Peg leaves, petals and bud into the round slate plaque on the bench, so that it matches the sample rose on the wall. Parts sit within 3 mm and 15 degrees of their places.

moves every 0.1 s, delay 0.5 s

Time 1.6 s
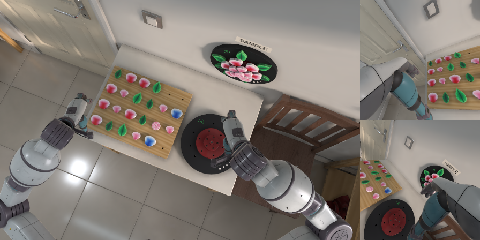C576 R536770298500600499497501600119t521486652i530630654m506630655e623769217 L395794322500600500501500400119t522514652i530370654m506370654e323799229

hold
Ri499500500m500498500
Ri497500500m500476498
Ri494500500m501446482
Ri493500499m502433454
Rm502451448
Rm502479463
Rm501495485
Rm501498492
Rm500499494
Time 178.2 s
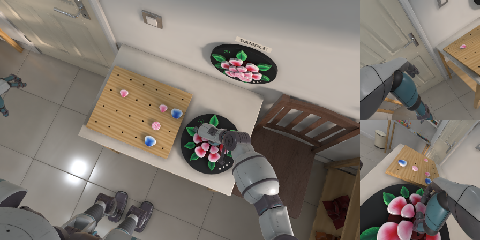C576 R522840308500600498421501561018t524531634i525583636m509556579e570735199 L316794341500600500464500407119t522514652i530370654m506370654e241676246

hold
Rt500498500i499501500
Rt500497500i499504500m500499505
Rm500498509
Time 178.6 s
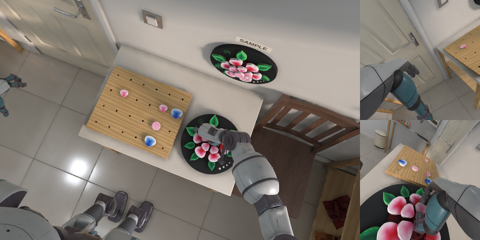C576 R522840308500600498421501561018t524531634i525583636m509556579e570735199 L316794341500600500464500407119t522514652i530370654m506370654e241676246

Ri500503499m500498509
R499499500m500500507
R497494502500502500500m500500505
R492490506500505500500
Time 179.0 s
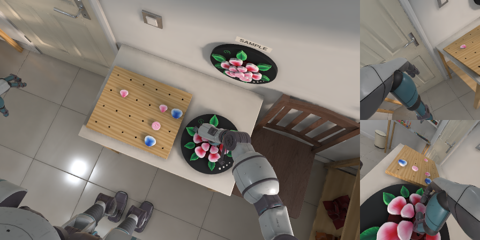C576 R522840308500600498421501561019t524530634i525584636m509556579e570735199 L316794341500600500464500407119t522514652i530370654m506370654e241676246

R482491513500511500500m500500502
R472494520500517500500
R466496524501520500500
R466497525501520500500m500500501e494516513
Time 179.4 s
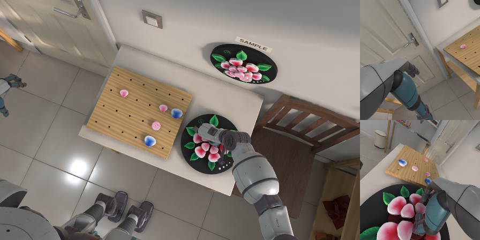C576 R522840308500600498421501561022t524528634i525588636m509554588e570735199 L316794341500600500464500407119t522514652i530370654m506370654e241676246

R466499524501520500500e491530510
R467500523501521500500e487540509
R464501525502522500500e484545514
R461499529502524499500e480543522
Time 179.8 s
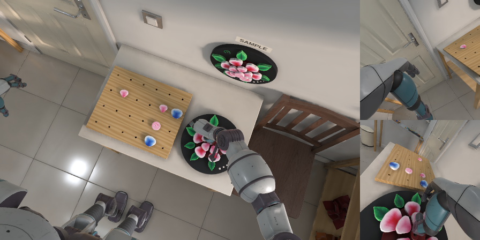C576 R515837313500600497431502573023t524528634i525588635m509554592e570734202 L316794341500600500464500407119t522514652i530370654m506370654e241676246

R457501532502527499500e474544532
R453501536502530499500e466547541
R454505533501528499500e462547543
R461508527501524498500e462540539
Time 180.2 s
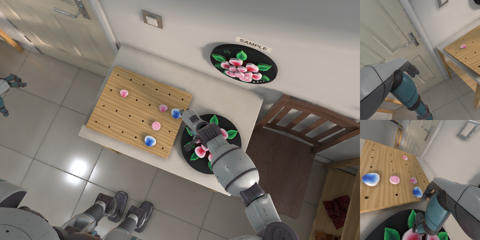C576 R500836323499600497456502590023t524528634i525588635m509554593e566745208 L315794341500600500464500407119t522514652i530370654m506370654e241676246

R473510519501517498500e470528528
R486512510501509498500
R495510503
R499506500
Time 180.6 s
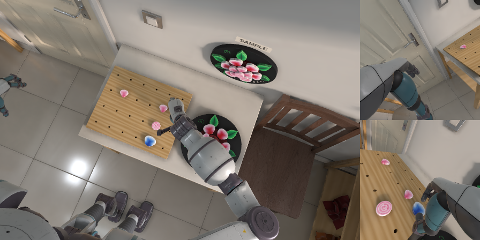C576 R485836334498600499488501599023t524528634i525588635m509554593e556764221 L316794341500600500464500407119t522514652i530370654m506370654e241676246

hold
hold
R500500500500501500500
hold
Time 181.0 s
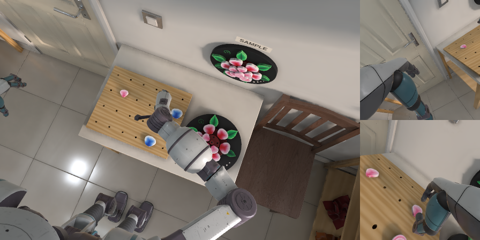C576 R470840345499600499519501598023t524528634i525588635m509554593e543776233 L315794342500600500464500407119t522514652i530370654m506370654e241676246

hold
R500505500
R500510501
R500511501
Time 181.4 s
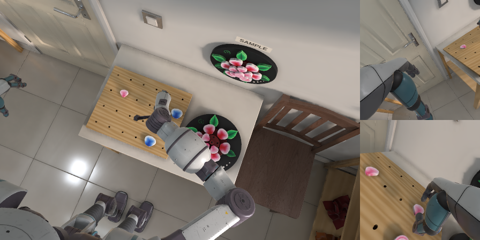C576 R470842345500600500520500598023t524528634i525588635m509554593e542777233 L316794341500600500464500407119t522514652i530370654m506370654e241676246

R500509501
R500507500
hold
hold
